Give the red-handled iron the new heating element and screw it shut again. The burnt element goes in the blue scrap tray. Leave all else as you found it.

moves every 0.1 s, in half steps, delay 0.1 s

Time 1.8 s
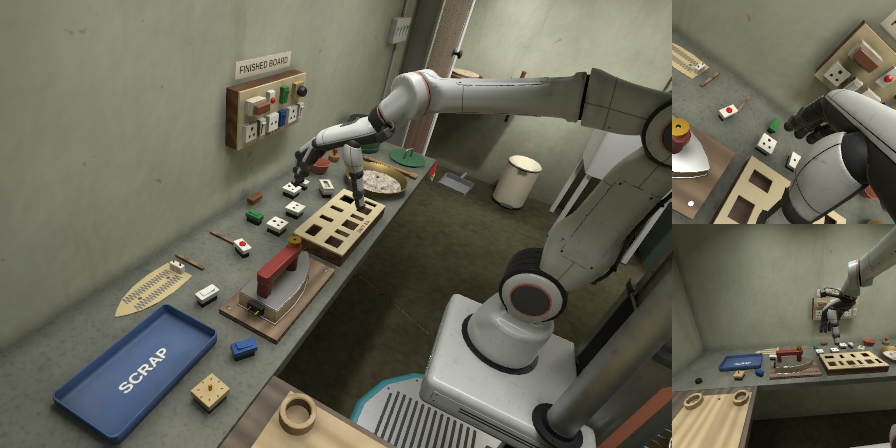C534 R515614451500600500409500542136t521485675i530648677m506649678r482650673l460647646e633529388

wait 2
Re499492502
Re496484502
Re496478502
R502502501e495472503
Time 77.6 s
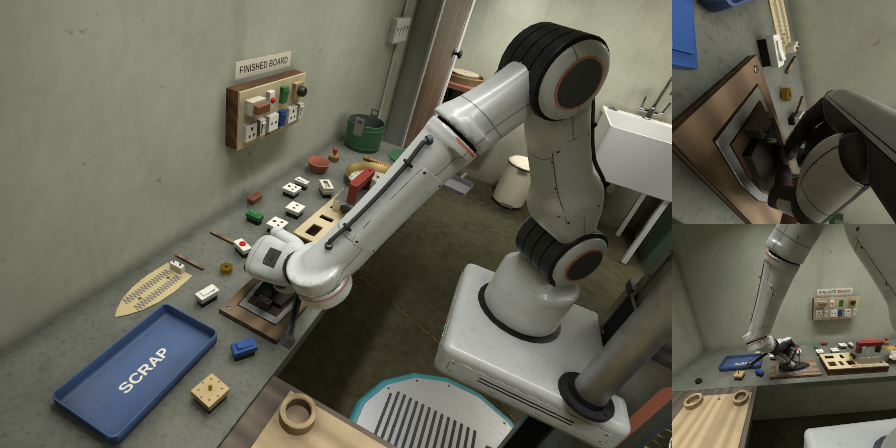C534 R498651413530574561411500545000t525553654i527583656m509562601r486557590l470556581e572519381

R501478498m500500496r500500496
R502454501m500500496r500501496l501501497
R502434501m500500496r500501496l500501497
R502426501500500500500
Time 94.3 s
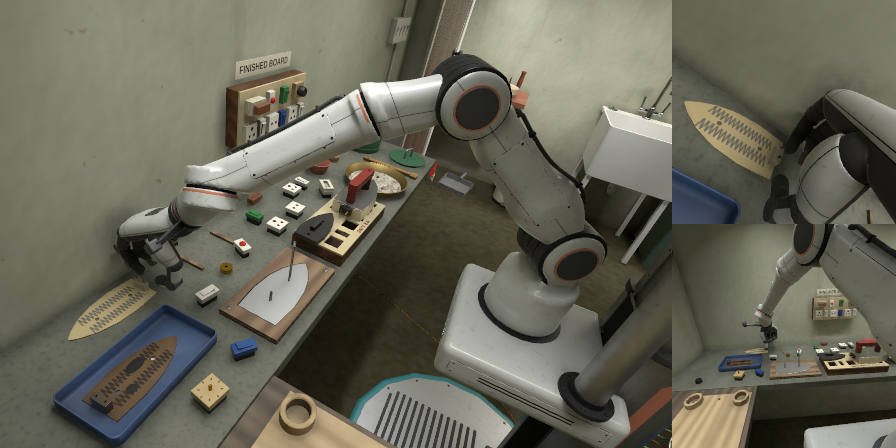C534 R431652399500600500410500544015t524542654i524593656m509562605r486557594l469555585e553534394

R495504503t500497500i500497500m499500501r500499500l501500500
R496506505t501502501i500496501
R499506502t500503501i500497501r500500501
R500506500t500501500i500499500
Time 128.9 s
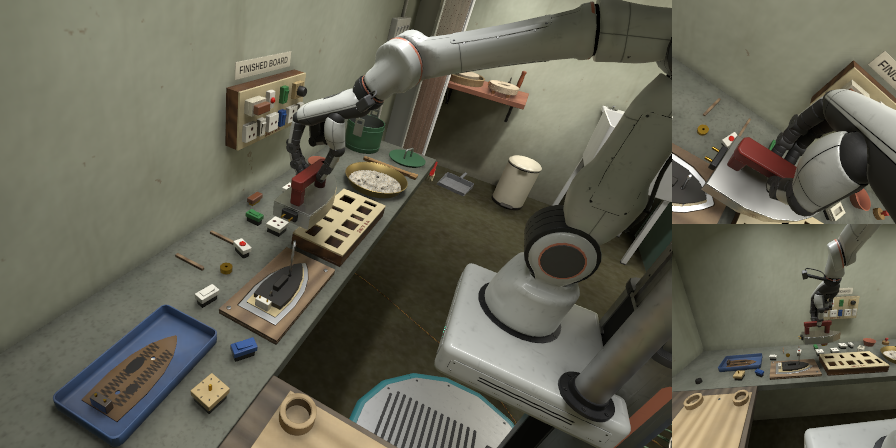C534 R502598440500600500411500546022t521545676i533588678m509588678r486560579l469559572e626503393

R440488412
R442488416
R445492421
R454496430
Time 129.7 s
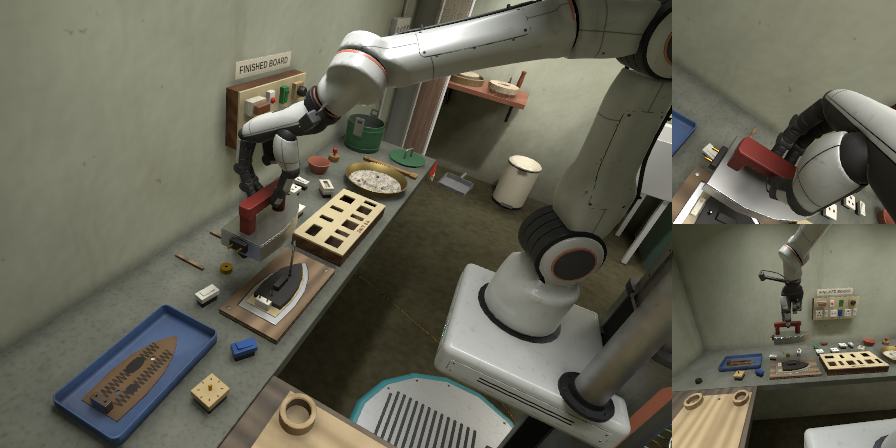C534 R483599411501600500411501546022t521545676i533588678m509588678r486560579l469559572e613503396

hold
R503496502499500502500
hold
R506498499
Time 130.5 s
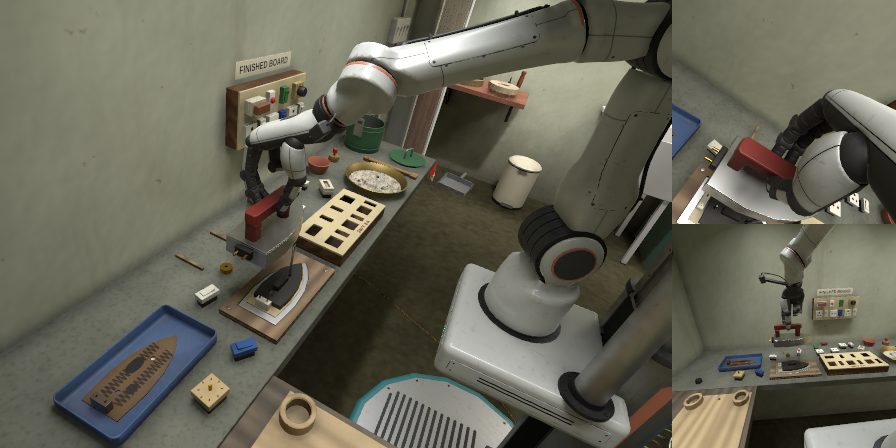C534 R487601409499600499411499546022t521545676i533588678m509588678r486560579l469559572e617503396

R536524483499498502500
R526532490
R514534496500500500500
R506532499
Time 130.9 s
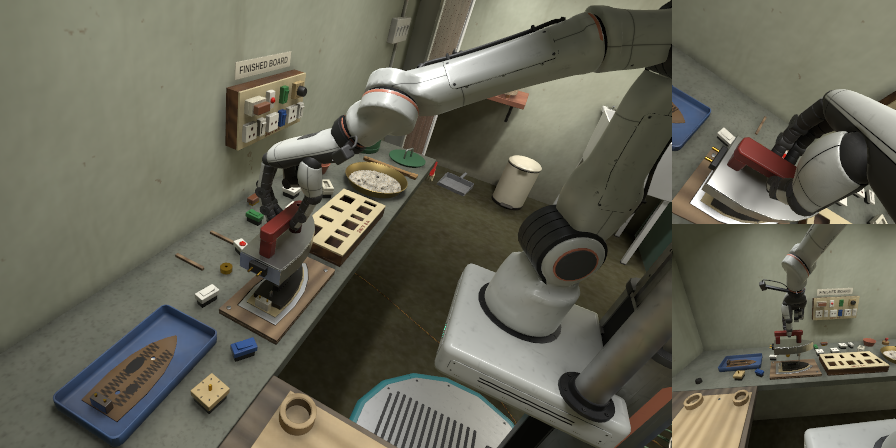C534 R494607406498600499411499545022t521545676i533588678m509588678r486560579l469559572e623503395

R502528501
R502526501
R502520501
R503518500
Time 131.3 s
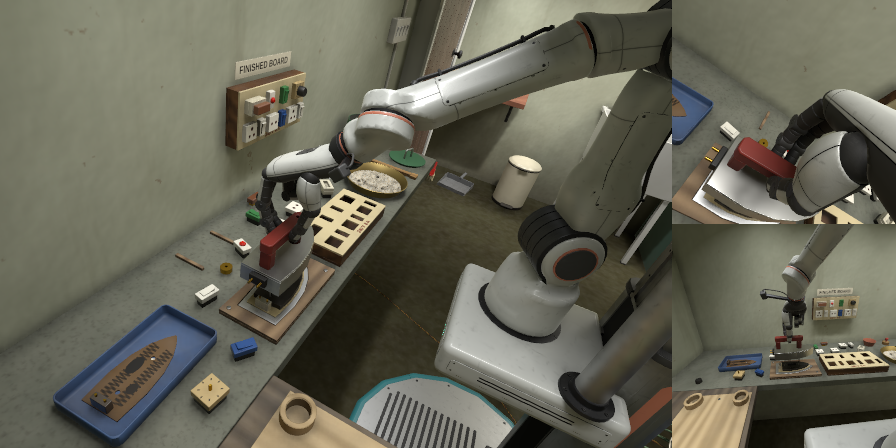C534 R494614406498600499411499545022t521545676i533588678m509588678r486560579l469559572e620503395

R503508500
hold
hold
hold
hold
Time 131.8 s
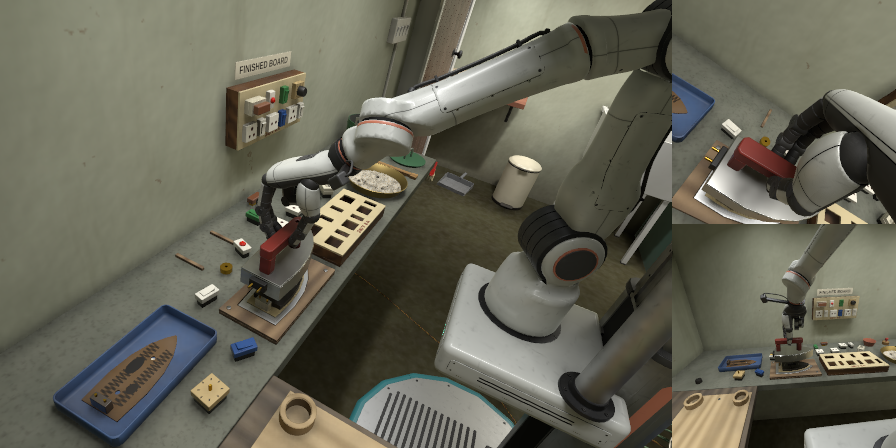C534 R494616406498600499411499545022t521545676i533588678m509588678r486560579l469559572e619503395

R500496503
R502496504
hold
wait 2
R502514501
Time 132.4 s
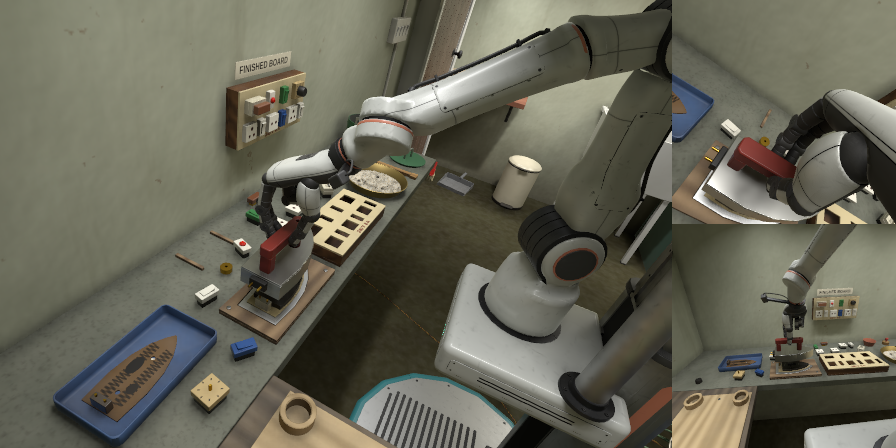C534 R494616406498600499411499545022t521545676i533588678m509588678r486560579l469559572e619503395

R502530501
R502542501
R502542501
R502538501
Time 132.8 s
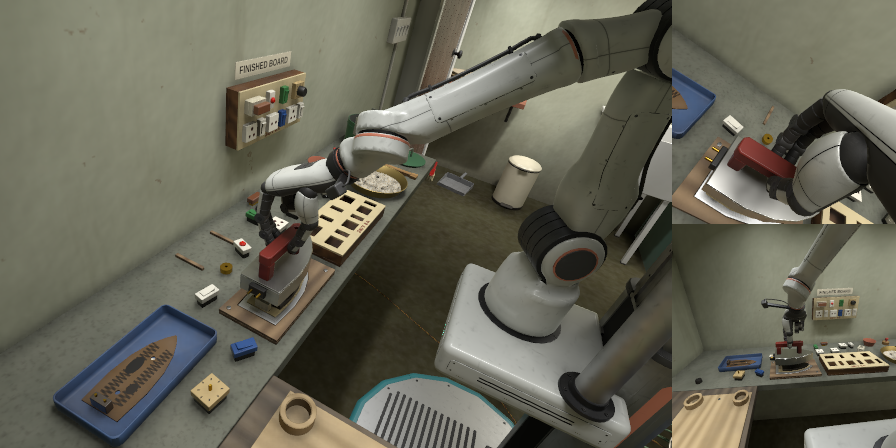C534 R494621406498600499411499545022t521545676i533588678m509588678r486560579l469559572e615503396

R502528501
R502524501
R503524500
R503520500
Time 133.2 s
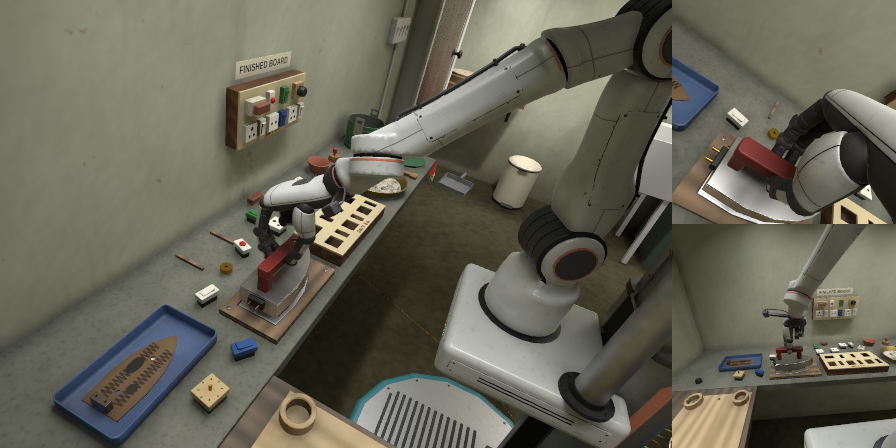C534 R494629406498600499411499545022t521545676i533588678m509588678r486560579l469559572e610503396

R502514501
R502506501
hold
hold
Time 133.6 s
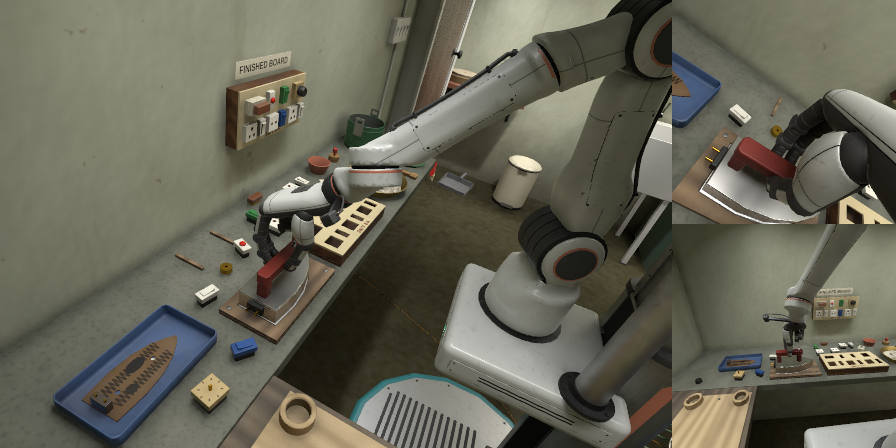C534 R494632406498600499411499545022t521545676i533588678m509588678r486560579l469559572e608504396

Rt502522493i499487496m499489496r499501500
Rt501508498i500496499m500496499r500501500
Rt500499500i500501500m500501500r500499500
R503498502t500499500i499502500r500499500
R504482501t500499500i499502500m500502500
R502460501t500498500i500502500m500502500
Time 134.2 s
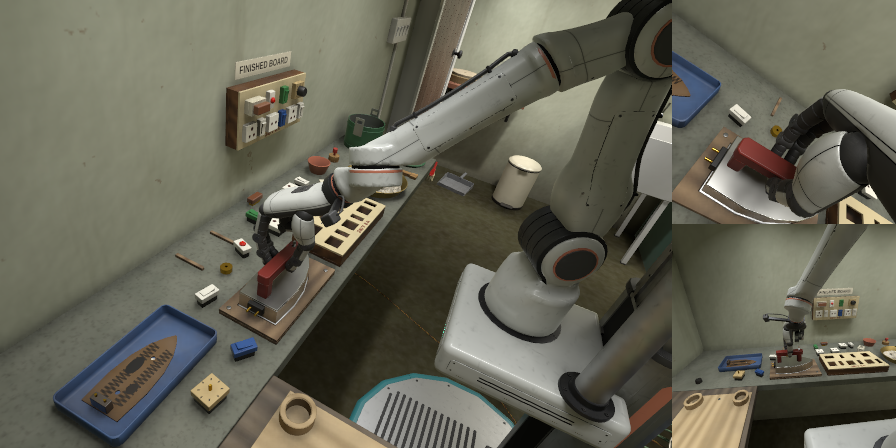C534 R494631406498600499411499545027t521543676i533590678m509591678r486560579l469559572e609504396

R499434502t500495500i500506500m500505500r500500502l500499502
R492424507t500493500i500507500m500506500r500499503l501496504
R465442521t500495500i500505500r500498508l500499506
R436472536500500497500r500499506l502497506
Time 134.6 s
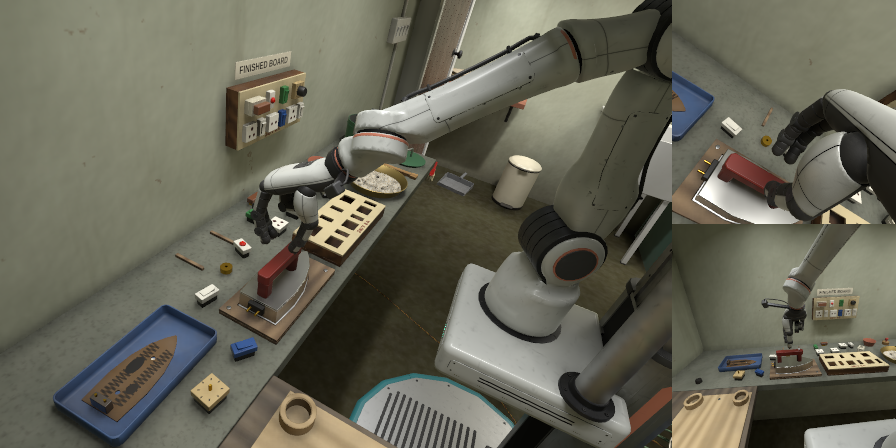C534 R492618407497600499411498545038t521537676i533596678m509596678r486559582l469557575e616503396

R417500547r500499504l501499508
R415520550501502498500r500500503
R423542546r500500503
R432558541502502501500r500500503l500500502
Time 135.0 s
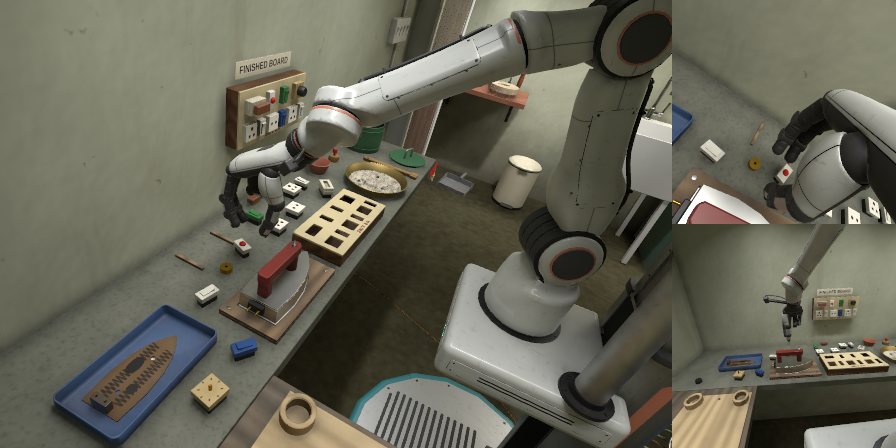C534 R475620416500600499411501546040t521536676i533597678m509597678r486557589l470555583e600505397

R450574531r500500503
R468586521r500500503
R485588509r500500503
R495580503
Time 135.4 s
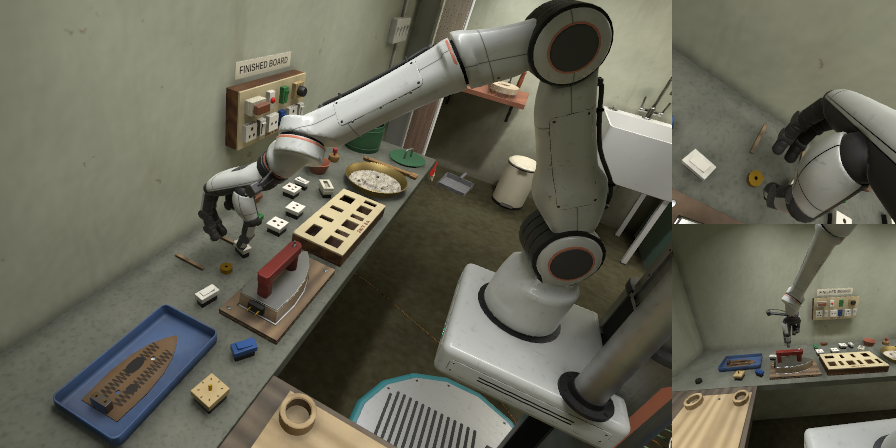C534 R465637422501600499411501546040t521536676i533597678m509597678r486557593l469555585e582512401

R502560501
R504540501
R504518498
R503504500
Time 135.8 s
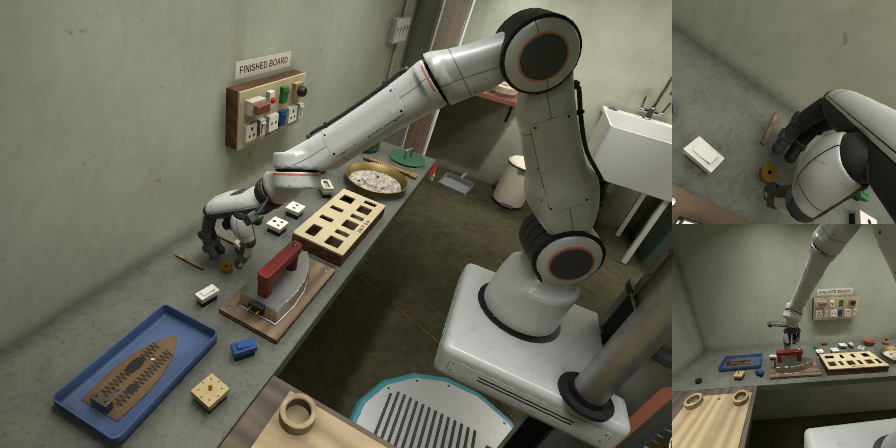C534 R464649422500600499411500546040t521536676i533597678m509597678r486557594l469555585e574516402

hold
hold
R501512498t501502501i500496500m500497500
R501526498t501508501i500490500m500491500
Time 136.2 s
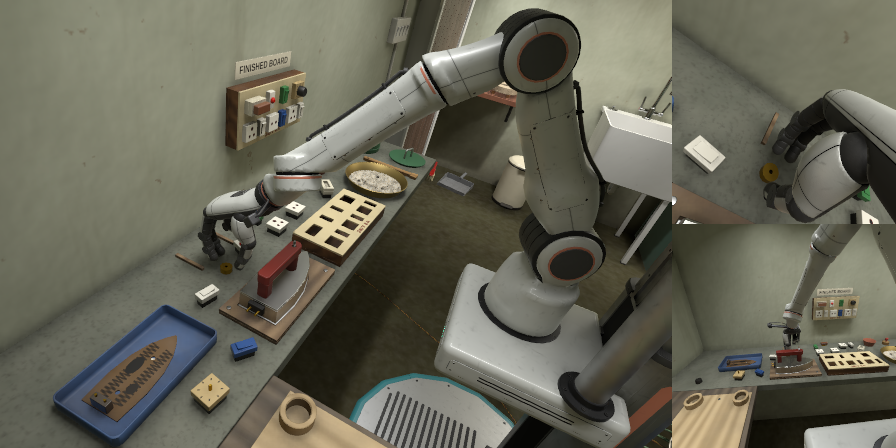C534 R464649422500600499411500546040t521536676i533597678m509597678r486557594l469555585e574516402

R503528500501500498500t500511500i500493500m500490500
R503520500t500507499i500493499m500494499
Rt500502499i500497499m500499499
R503502500t501505498i500495499m500498499r500500499l501500499
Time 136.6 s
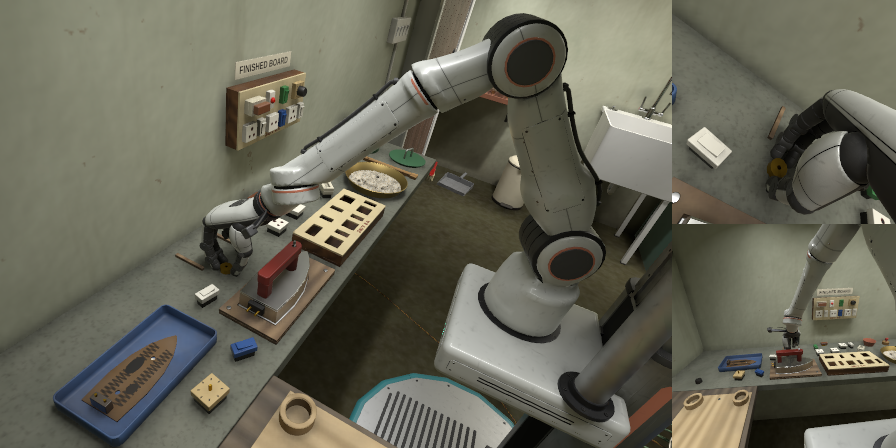C534 R464655422501600500411501546022t521545677i534589678m509587678r486557594l469555585e570519402

Rt501512497i499493498m500495498r500500496l501501496
Rt501510498i499495499m500496499
Ri499495499r500500496l501501496
Rt501510497i499494498m500496498r500500496l501501496
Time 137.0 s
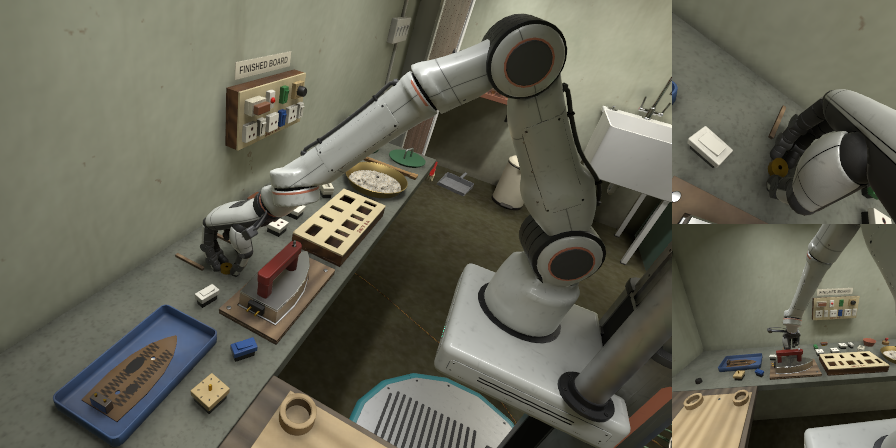C534 R464655422500600500411500546019t521546676i534587678m509586677r486557590l470556581e570519402

Rr499500496
Rt501511497i499493498m500495498r499501496l500501497
Rr500501496l500501497
hold
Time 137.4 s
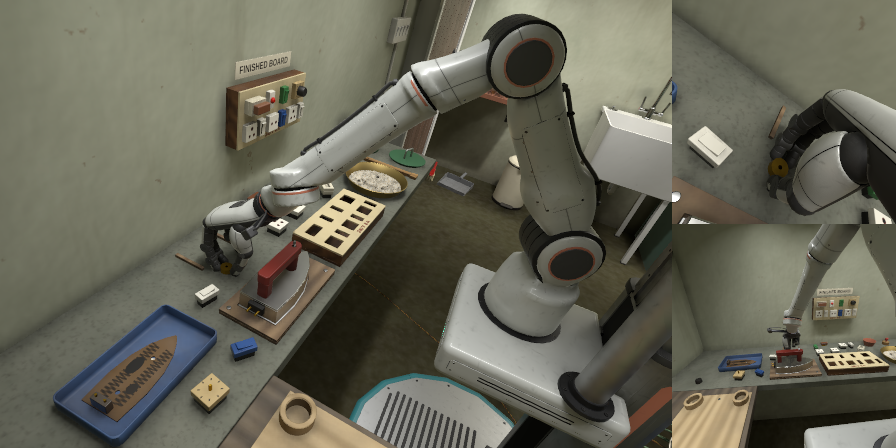C534 R464655422500600500411500546019t521546676i534587678m509586677r486558585l470557577e570519402

R503494500r500501496l500501497
R503478500
R502458501
R502434501t502512497r499502498l500501499
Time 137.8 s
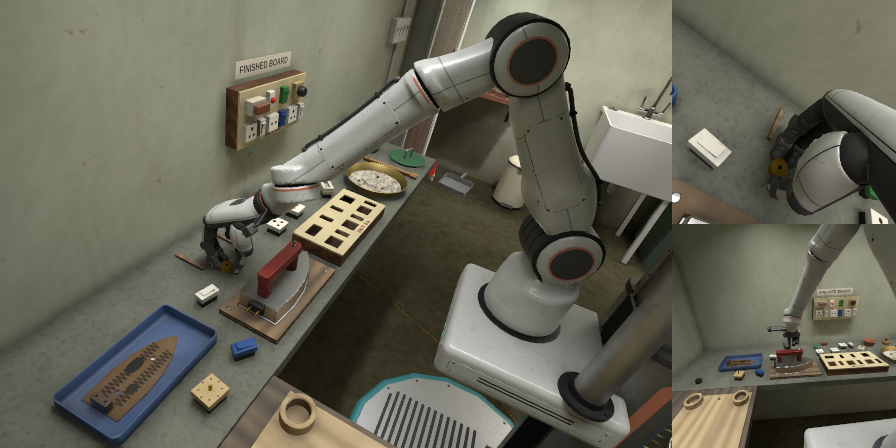C534 R464653422500600500411500546019t521546676i534587678m509586677r486559581l469559573e571518402

R504416501t502513497i499493498
R506404499500498500500t502515496i498492498m499494498
R511402499500492500500t502516495i498491497m499493497r500501499
R520420498498482499500i498490497
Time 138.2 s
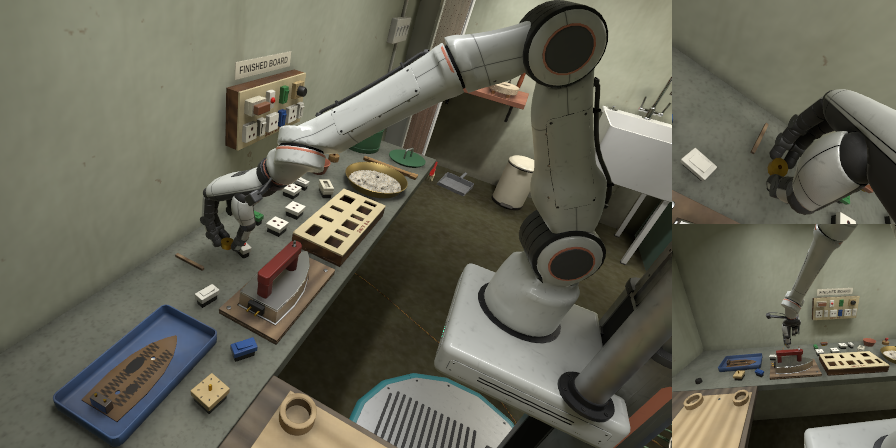C534 R465632422499600501410499544018t521547676i534587678m509586677r486560580l469560573e584511401

R528440497498474499500
R530452498498472499500m500493498
R531460496498470499500
R532478495498470499500
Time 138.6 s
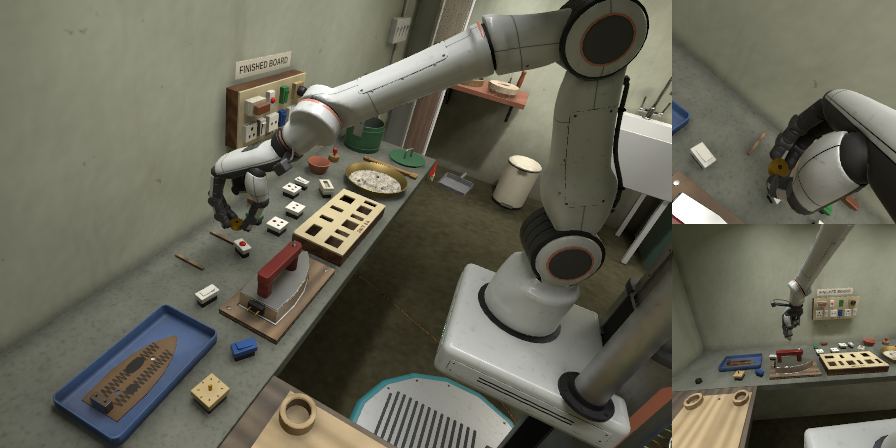C534 R470622421500600500404500528018t521547676i534587678m509586677r486561580l469560572e592508401

R532488498498470499500
R532490498500470500500
R532492498500468500500
R537494496498466499500
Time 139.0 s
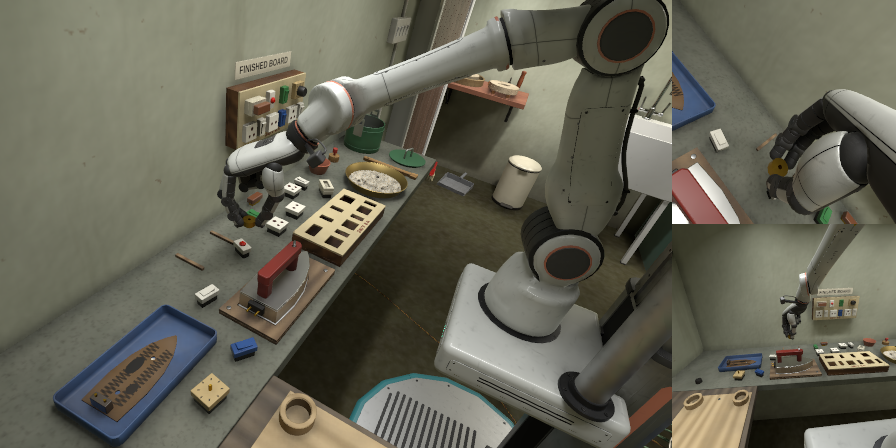C534 R476619420500600501400500505018t521547676i534587678m509586677r486561580l469560572e598506401

R538494497498462499500
R541494497498462499500
R545494495498456499500
R553494494498448499500
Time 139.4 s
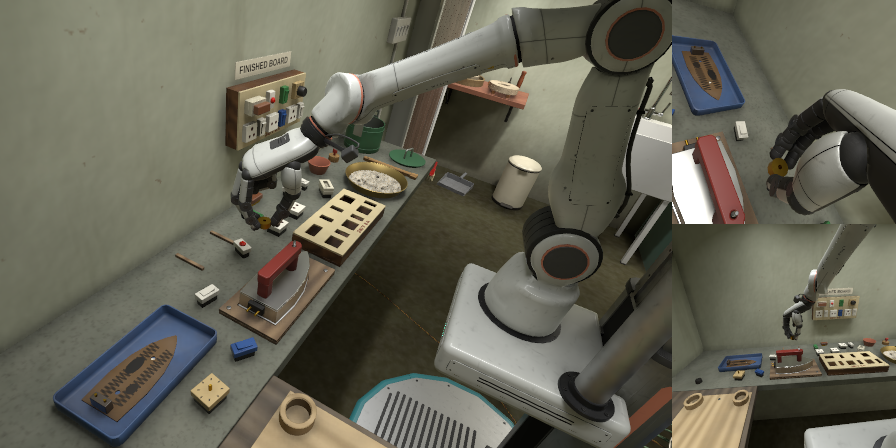C534 R484618419500600501403500477018t521547676i534587678m509586677r486561580l469560572e602505402

R558494495498444499500
R558494495498444496500
R551496494498450496500
R539496495498462496500
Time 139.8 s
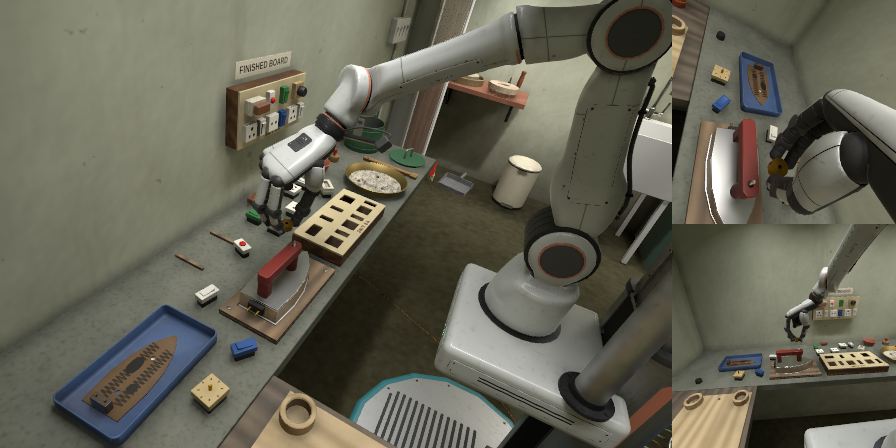C534 R496616418499600501420500440018t521547676i534587678m509586677r486561580l469560572e604505403

R527498498498476496500
R514500501
hold
hold
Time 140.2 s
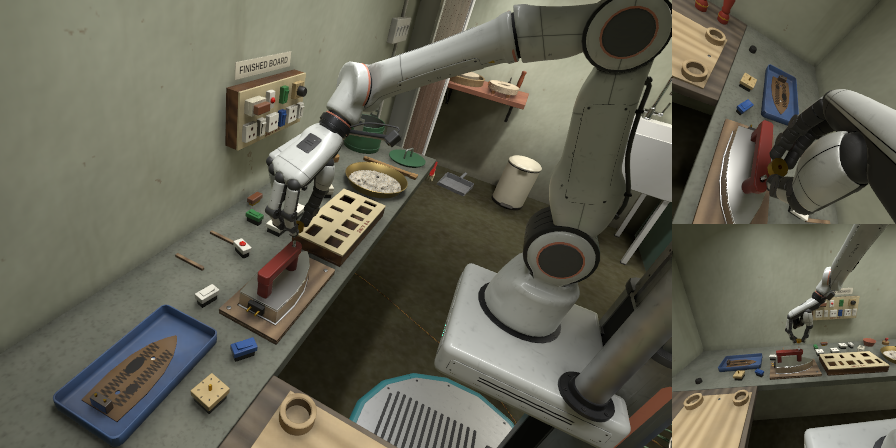C534 R500616417499600501430500429018t521547676i534587678m509586677r486561580l469560572e603505404

hold
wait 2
R503500500
R504500498
hold
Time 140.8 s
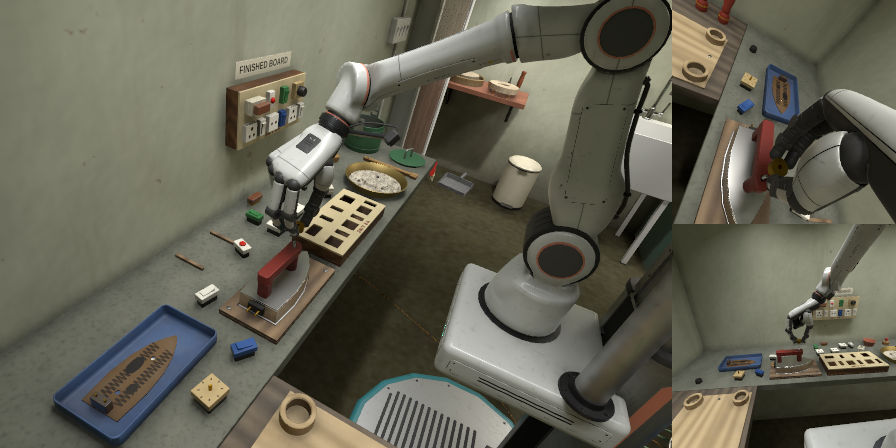C534 R500616417500600500430500429018t521547676i534587678m509586677r486561580l469560572e603505404

hold
Rt502515496m500492496
hold
R500504503
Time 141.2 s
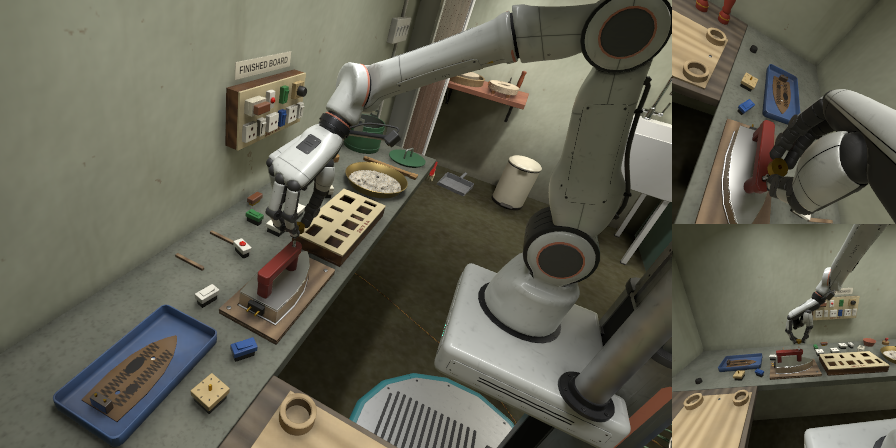C534 R500616417500600500430500429018t521547676i534587678m509586677r486561580l469560572e603505404

R498512506
R496518505
R499520502t502515496m499494498
R503516500
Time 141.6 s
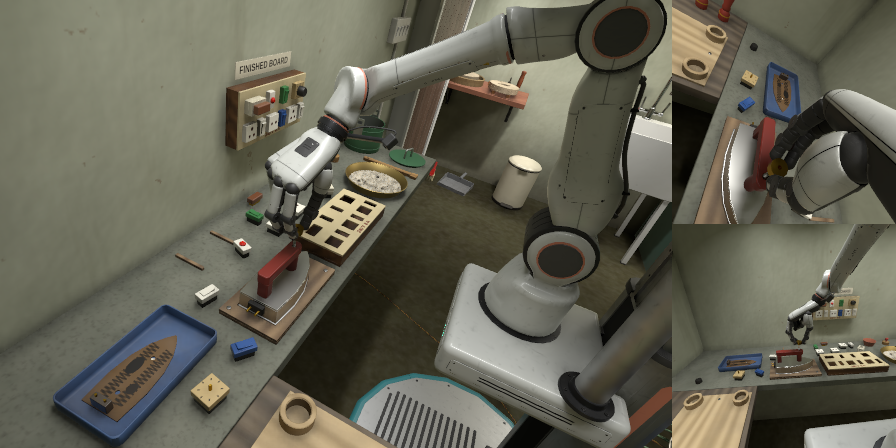C534 R499619418501600500430501429018t522546676i534586678m509585677r486561580l469560572e601506405

R503510500
R502504501
hold
Rt502513496i498492497
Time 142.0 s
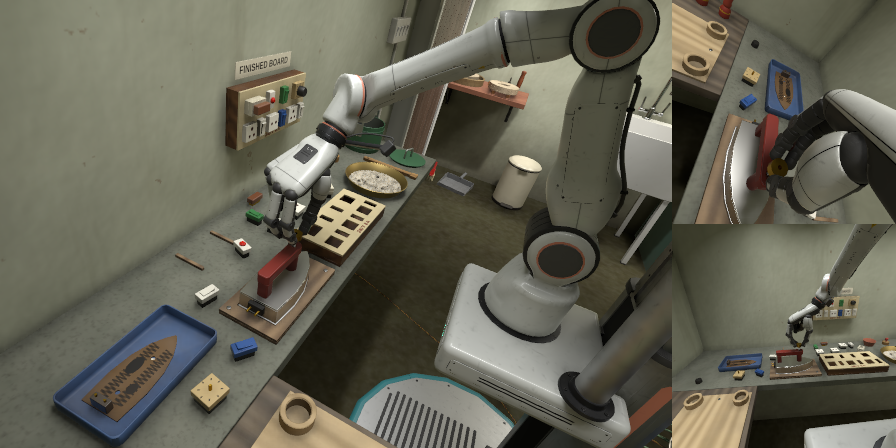C534 R500622418501600500430501429018t522546676i534586678m508585677r486561580l469560572e600506406

hold
Ri499492498
Rt501515496i499491498m500494497
R503500500t501516495
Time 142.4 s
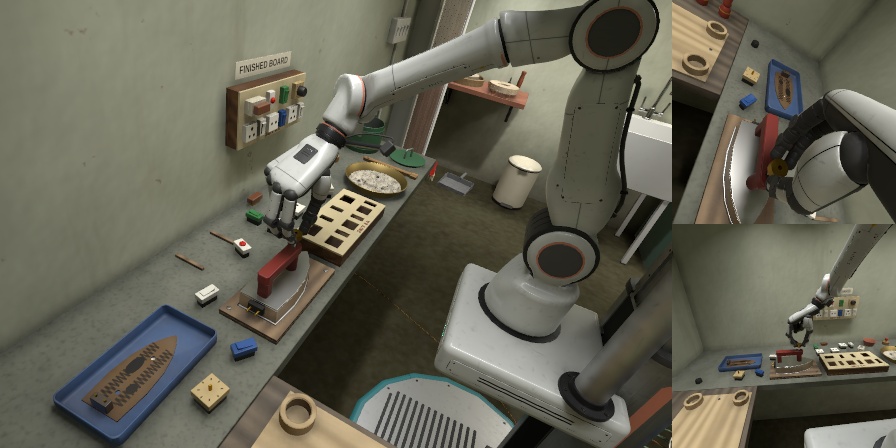C534 R500622418500600500430500429018t522546676i533586678m508585677r486561580l469560572e600506406

R503502500t501516496i498491497
R502504501t501510497i499493497m500496498
R502506501t501509498i499494498
R502506501m500497499
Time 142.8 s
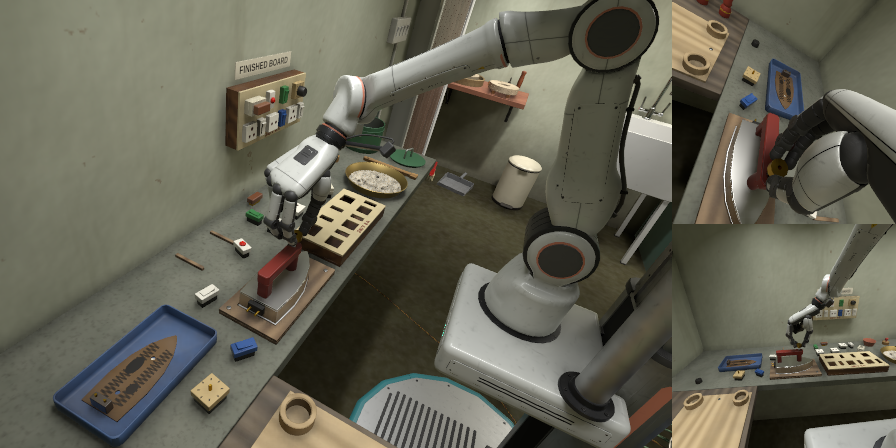C534 R500623418500600500430501429018t521546676i534586678m509585677r486561580l469560572e600506406

R502506501t501511497
R502508501
R503508500
R503506500
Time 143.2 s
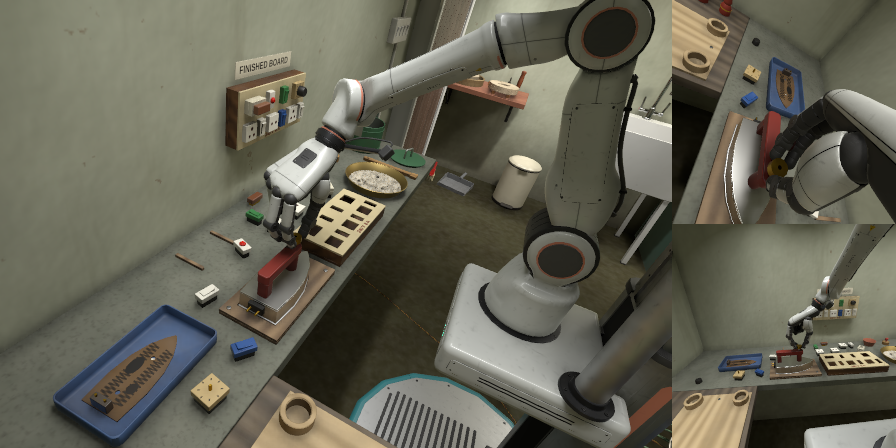C534 R500624418500600500430500429019t522546676i534587678m509585677r486561580l469560572e599506406

R502506501i498493498m500495498
R502504501t501511497i498492498
R502498501t501513496m500494497
hold
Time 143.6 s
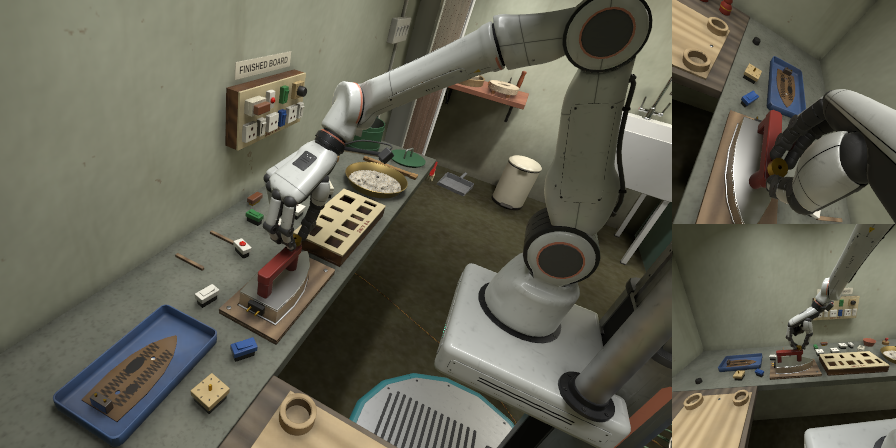C534 R500625418500600500430500429019t522546676i534587678m509585677r486561580l469560572e598506407

hold
Rt501513497
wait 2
R502498501500536500500t501514496i499491497
R503498500502574501500t501513496
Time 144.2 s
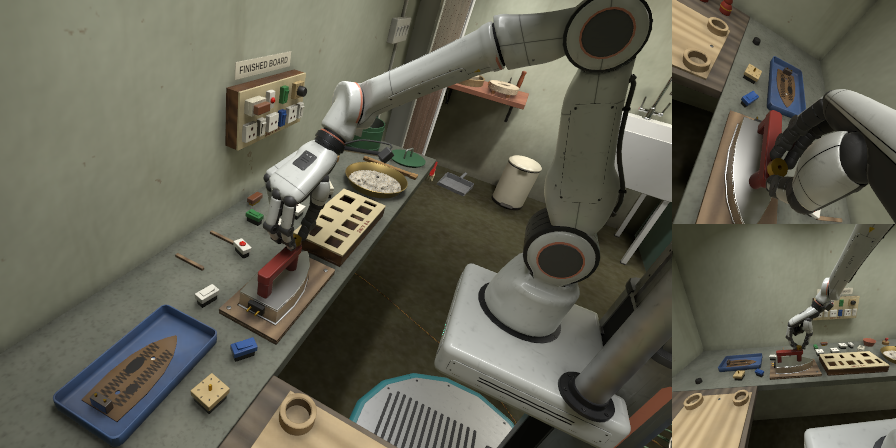C534 R499625418501600500428501431018t522546676i534587678m509585677r486561580l469560572e598506407

R503498500500574503500t501512496i498492497m499495498
R503498500500556503500
R502498501502544501500t502513497
R502498501503540502500t502516496i499491498m500494498
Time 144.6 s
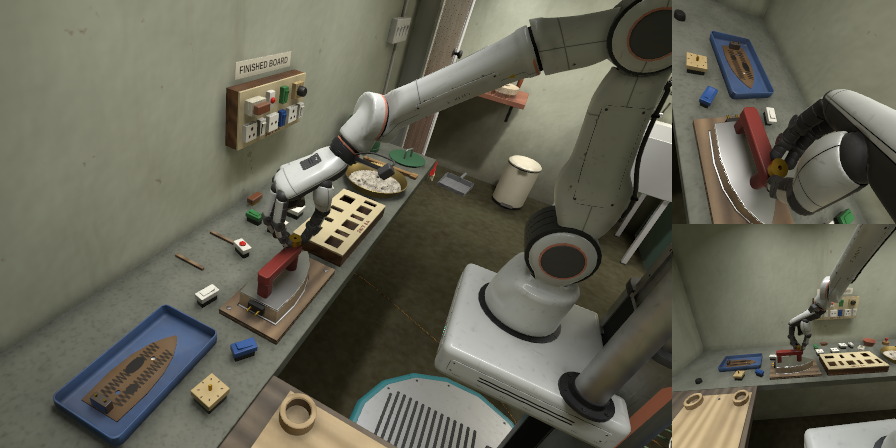C534 R500625418501600499403500474018t521546676i533586678m508585676r486561580l469560572e609504400

R502500501503538502500
R502498501502528501500
Rt502513496
Rt502511497i498493497m500495498
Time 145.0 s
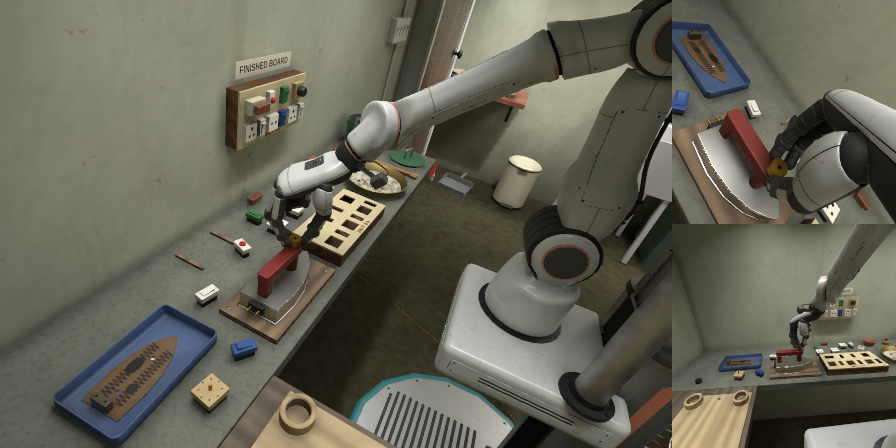C534 R500625418500600500400500498018t521546676i534586678m509585677r486561580l469560572e615503397

Rt502509498i498494498m500497499
Rt501507498i498495498m500498499
R497498500t500503499i500498499m500499499
R494496498t499500500i501500500m500501500
